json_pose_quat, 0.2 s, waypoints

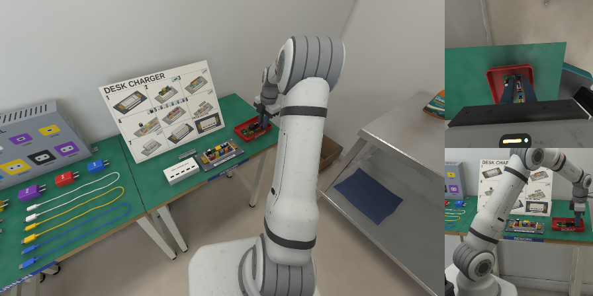R 622 -152 837, 1 0 -100, -90 -43 -2, 19. Camera 2 138 1390, 66 -11 -74, -16 -99 0
{"arm": {"position": [0.622, -0.152, 0.837], "rotation": [0.006, -0.847, 0.532, -0.005], "gripper": 0.019}}

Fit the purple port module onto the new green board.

{"arm": {"position": [0.623, -0.152, 0.837], "rotation": [0.006, -0.848, 0.530, -0.005]}}
